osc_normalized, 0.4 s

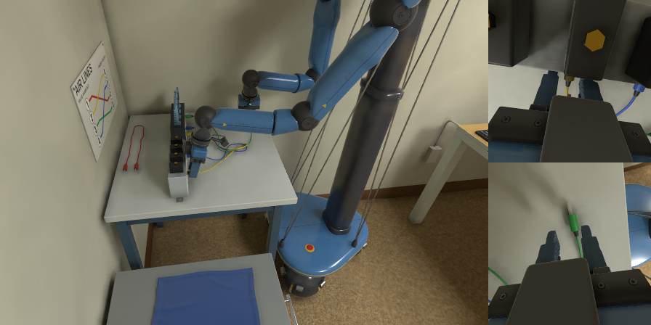R 368 -211 49, -2 -30 -96, -100 7 0, 33. L 632 151 49, 25 0 -97, -1 -100 0, 32. Base. Camera 613 997 745, -15 -77 -62, -99 17 3

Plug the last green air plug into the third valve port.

[-0.047, 0.023, -0.001, -0.001, -0.001, 0.096, 0.30, -0.033, 0.004, 0.053, 0.000, 0.000, 0.000, 0.29, 0.000, 0.000, 0.000]
